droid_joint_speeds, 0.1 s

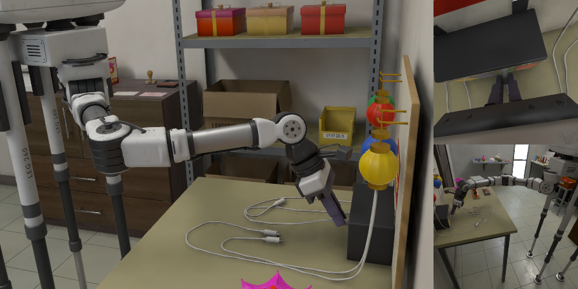R joints 40 84 -85 81 -110 67 -151, 937 29 855, 48 12 -87, 24 -97 0, 11. Torso joints 585. Base. Camera 1208 -815 1341, -53 78 -34, 84 55 -5

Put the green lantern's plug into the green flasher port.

[0.09, 0.01, -0.01, 0.16, -0.03, 0.01, 0.08, 0.72, 0.000, 0.000, 0.000, 0.00]
